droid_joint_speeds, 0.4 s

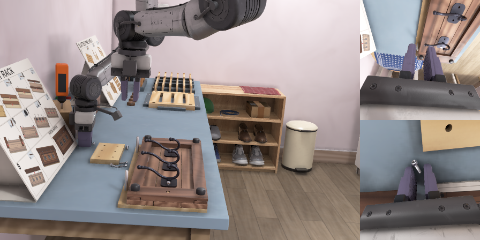R joints -7 16 -55 82 4 -65 50, 180 -86 12, 0 0 -100, -8 100 0, 17. L joints -47 27 -40 133 -13 -82 137, 20 149 220, 0 1 -100, -100 1 0, 18. Torso joints 761. Base. Camera -96 1296 462, -1 -97 -25, -100 0 6

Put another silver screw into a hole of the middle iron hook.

[0.00, 0.00, 0.00, 0.00, 0.00, 0.00, 0.00, 1.00, 0.01, 0.00, 0.01, 0.00, 0.03, -0.01, -0.01, 0.78, 0.000, 0.000, 0.000, 0.000]
